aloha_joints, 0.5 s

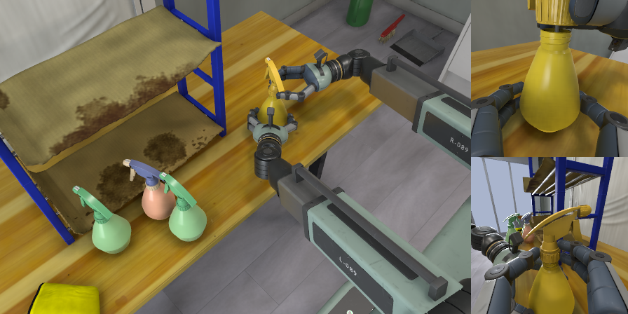R joints 20 77 149 89 -89 -16, 656 -126 143, 34 94 -2, 94 -34 4, 26, tips 0 -22 145, 12 20 146, -12 22 147. L joints -14 72 81 82 -34 -3, 661 -118 43, 61 -72 -34, -76 -65 0, 74, tips 0 48 145, 12 -44 146, -12 -43 146. Torso joints 522. Camera 140 487 874, 46 -41 -79, -68 -73 -2
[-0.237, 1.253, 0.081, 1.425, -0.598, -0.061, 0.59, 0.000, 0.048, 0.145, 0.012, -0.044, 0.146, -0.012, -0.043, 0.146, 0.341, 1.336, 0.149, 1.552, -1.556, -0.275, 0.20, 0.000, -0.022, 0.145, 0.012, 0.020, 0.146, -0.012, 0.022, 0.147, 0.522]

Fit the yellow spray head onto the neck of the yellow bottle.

[-0.237, 1.254, 0.081, 1.425, -0.598, -0.060, 0.47, 0.000, 0.035, 0.145, 0.012, -0.034, 0.146, -0.012, -0.034, 0.146, 0.341, 1.321, 0.151, 1.560, -1.558, -0.293, 0.09, 0.000, -0.013, 0.143, 0.012, 0.014, 0.144, -0.012, 0.014, 0.145, 0.522]
